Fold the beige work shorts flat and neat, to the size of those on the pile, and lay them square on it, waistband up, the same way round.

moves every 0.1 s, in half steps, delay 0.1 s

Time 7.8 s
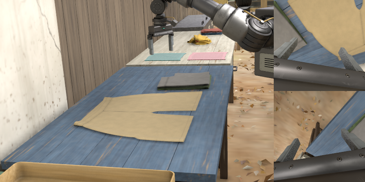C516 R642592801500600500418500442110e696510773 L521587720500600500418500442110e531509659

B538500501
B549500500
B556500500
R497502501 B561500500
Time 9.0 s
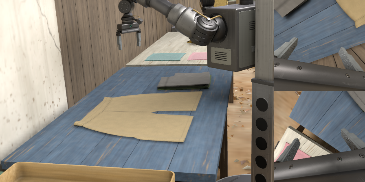C516 R602593855500600500418500442110e658510826 L482587774500600500418500442110e494509711

hold
B501500504
B499500509
B500500517
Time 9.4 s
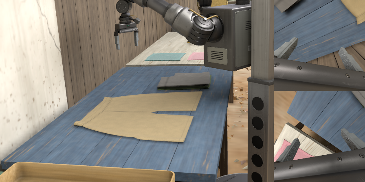C516 R600592858500600500419500442110e655510830 L480587776500600500419500442110e490509715

B500500523
L494504501 B500500530
B500500536
R500496496 B500500542
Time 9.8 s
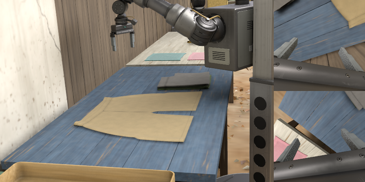C516 R587593856500600500423500436110e646510832 L474588765500600500423500436110e489509706

L500498496 B500500547
B500500553
R497502501 B500500559
B500500564
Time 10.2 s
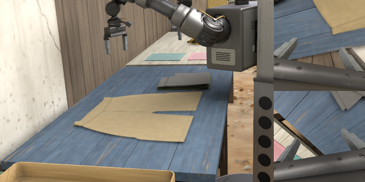C516 R565592849500600500434500425110e627510834 L466587742500600500434500425110e489509688

R499498497 B500500567
B500500571
L501500498 B500500574
L501500498 B500500578
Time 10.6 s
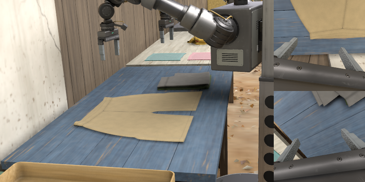C516 R534592833500600500450500413110e599510832 L460587708500600500450500413110e494509661

R498500499 B500500580
B500500583
L501498498 B500500585
B500500586
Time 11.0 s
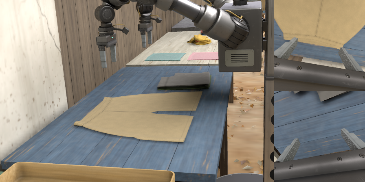C516 R504593808500600500473500404110e568510822 L462587669500600500473500404110e506509631

B500500587
B500500587
B500500585
B500500584
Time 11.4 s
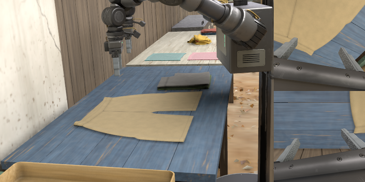C516 R479592773500600500498500400110e538510804 L474587628500600500498500400110e526509603

B500500582
B500500580
B500500578
B500500576
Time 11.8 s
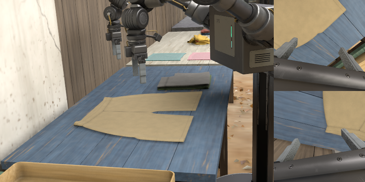C516 R465592736500600500523500403110e514510779 L495587594500600500522500403110e552509582

B500500571
B500500566
R501500503 B500500563
B500500559
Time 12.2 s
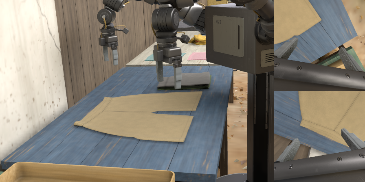C516 R460592702500600500543500409110e499510754 L520587569500600500542500409110e578509570

L499500502 B500500552
R501500503 B500500546
B500500541
B500500535
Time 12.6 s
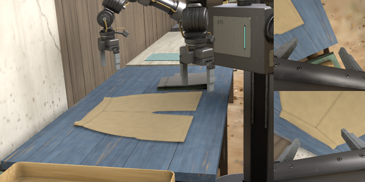C516 R461592677500600500556500417110e491510733 L540587555500600500556500417110e599509564

B500500529
L499500502 B500500523
B500500516
R500500504 L496500502 B500500509
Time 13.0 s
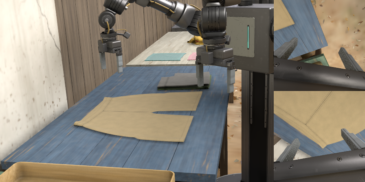C516 R464592664500600500562500422110e488510721 L552587549500600500562500422110e611509563

hold
L499498502
hold
hold
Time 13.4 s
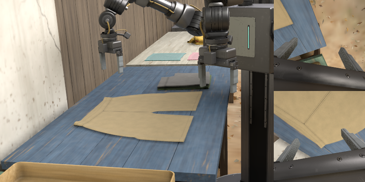C516 R464593663500600500563500422110e488510720 L553587549500600500563500422110e613509563

hold
R498502499500496500500 L495504504500516500500
R495504497502492501497 L491508511500532500495
R493506496501488503500 L489510514500538500500
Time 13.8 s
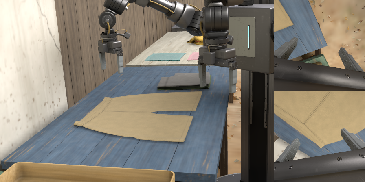C516 R464593663500600500564500424110e488510720 L552588549500600500557500418110e613509563

R492506495501488503496 L488510511500538500493
R492506495501486503500 L489510510500540500500
R492506495501486503500 L491510511500540500500
R492506495501484503500 L490510512500540500500
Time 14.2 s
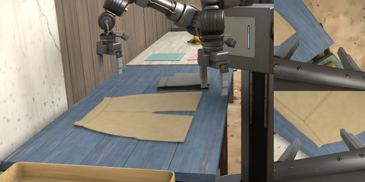C516 R462594662498600501571502430105e488511718 L550590551500600500533500406103e611509564

R492506495501484503496 L488510511500540500495
R492508495502484501500 L488510511500538500500e489494510
R490508493502484501500 L488510511500538500500e491494511
R488508492501482503500 L490510512500538500500
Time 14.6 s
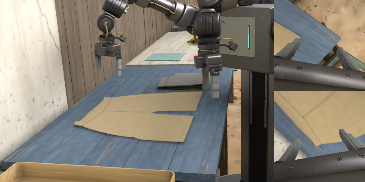C516 R460596661497600501579503438101e488511716 L548592554500600500505500400098e608509565

R490508493501482503496 L490510512500540500495
R490508493502482504500 L490510512500540500500
R488510492502480504497 L488510511500538500500e494510498
R487510491502478504500 L489510510500538500500
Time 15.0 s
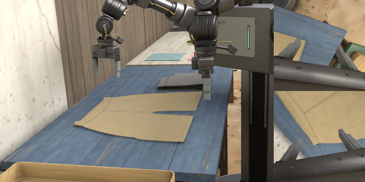C516 R457598659494600502587506451094e488512712 L545594557500600500474500403093e606509567

R487510491502478504500 L489510510500538500495
R488510492502480504500e496514488 L488510511500540500500e490508501
R488510492502478504495e492522490 L489510514500540500500e491514496
R487510491503478502500 L490510512500538500500
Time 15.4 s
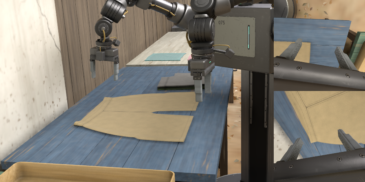C516 R455599658492600503592509463089e488513710 L543596558500600500451500413088e604510567

R485510490503478502497 L488512511500538500496
R487510491503476502500 L489512510500540500500
R487510491502476504497 L491510511500538500497e491512499
R487512491502476504500 L490510512500538500500
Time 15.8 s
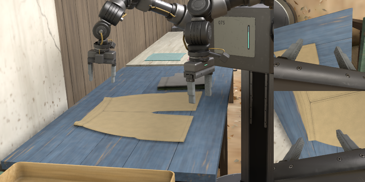C516 R452602656490599503597511479083e488516707 L541599561500600500429500429081e601512568

R485512490505476503497e497518486 L488510511500538500500
R485512490505476503500 L488510511500540500500
R485512490505474503497 L490510512500540500495e492508502
R485512490505474503500 L490510512500538500500e492510502
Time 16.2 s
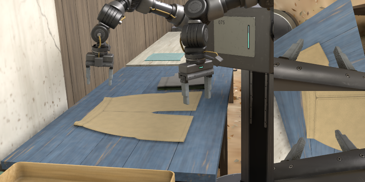C516 R449604654487599504599513496077e488519704 L538601563501600500412500452076e599513569

R486510489505474503497 L489510510500538500500
R486510489505476503500e501514487 L489510510500538500500
R485512490505476503497e498518489 L490510512500540500496e490514501
R484514492505476503500e499518487 L490510512500540500500e491512499
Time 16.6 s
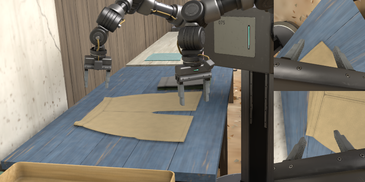C516 R446607652484599505598515515071e488521700 L536603565501600500403500477072e597514570

R485512490505474503497e500516486 L488512511502538501497
R486512489505474503500e501516484 L489512510500538500500
R485510490505474503497e501516484 L490510512500538500500
R485512490505474503500e501516484 L490508512499540502500
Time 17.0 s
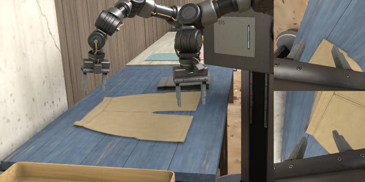C516 R443609650481598506593516533065e488525697 L534605568500600500400500505069e594516571

R485512490506476502497e502518482 L488510511500540500495e492514502
R485510490506476502500e505516482 L488510511500538500500
R486512489508476503497e505518482 L488512511500538500500
R487512491507476504500e500522481 L491510511500538500500
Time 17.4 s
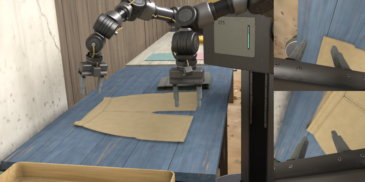C516 R440612648479598507585515550059e489528693 L531607570500600500405500532064e592518572

R487510491505476503497e499524483 L490510512500540500496
R485510493506478502500 L490510512500538500500e490508505
R487510491506478502497 L488510511500538500497
R488510490508478503500 L488512511500540500500
